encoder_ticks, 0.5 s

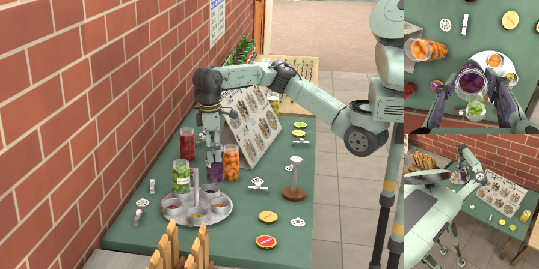R joints 31 113 -81 89 -63 102 -129, 704 154 164, -8 -2 -100, -20 98 0, 56. Torso joints 617. Base. Camera 416 1539 848, 21 -89 -40, -97 -23 -1
2398,3334,1125,3058,1328,3204,579,56,617,0,0,2048

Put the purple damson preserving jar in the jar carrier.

2370,3329,1113,3020,1314,3204,558,47,617,0,0,2048
